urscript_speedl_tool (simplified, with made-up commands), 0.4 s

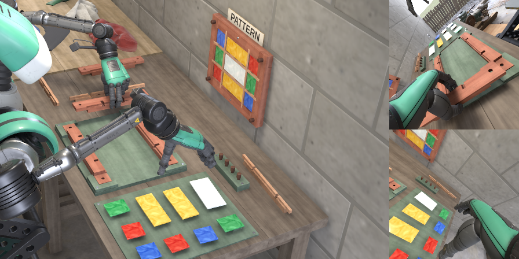R 37 928 1200, 0 100 0, 88 0 48, 96, tips 15 -12 123, 21 106 124, 4 106 125, -13 107 122, -28 104 102. L -193 1092 1725, 0 100 1, -47 -1 88, 33, tips 15 -22 124, 24 -69 125, 7 -69 126, -10 -41 57, -21 -41 52. Base. Camera 1159, 4 57 82, 100 -7 0

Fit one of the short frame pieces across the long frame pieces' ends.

right: speedl(in_tool([0.000, 0.000, 0.000, 0.00, 0.00, 0.00]), a=5)
right: rq_move(0)
right: set_thumb([0.000, 0.000, 0.000])
right: set_index([0.000, 0.000, 0.000])
right: set_middle([0.000, 0.000, 0.000])
right: set_ring([0.000, 0.000, 0.000])
right: set_little([0.000, 0.000, 0.000])
left: speedl(in_tool([0.091, -0.053, 0.058, 0.00, 0.00, 0.00]), a=5)
left: rq_move(208)
left: set_thumb([0.000, 0.000, 0.000])
left: set_index([0.000, 0.000, 0.000])
left: set_middle([0.000, 0.000, 0.000])
left: set_ring([0.000, 0.000, 0.000])
left: set_little([-0.002, -0.004, -0.004])
set_base([0.000, 0.000, 0.000])
